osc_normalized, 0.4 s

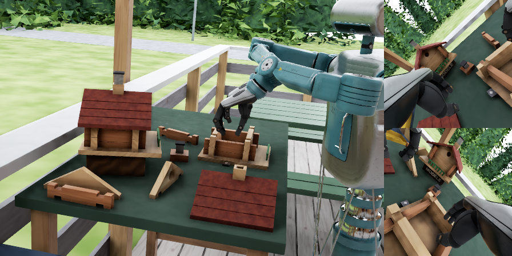R 491 -48 127, -1 0 -100, 100 -5 -1, 37, tips 15 20 125, 21 73 126, 4 73 125. L 550 171 145, 1 0 -100, -98 20 -1, 28, tips 16 -25 125, 21 -68 125, 5 -68 125. Base. Camera 782 1443 497, -9 -96 -27, -99 7 8

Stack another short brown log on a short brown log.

[0.353, -0.224, 0.003, -0.001, -0.002, 0.446, 0.21, 0.000, 0.000, 0.000, 0.000, 0.000, 0.000, 0.000, 0.000, 0.000, 0.000, 0.000, 0.000, 0.000, 0.000, 0.000, 0.41, 0.000, 0.000, 0.000, 0.000, 0.000, 0.000, 0.000, 0.000, 0.000, 0.000, 0.000, 0.000]
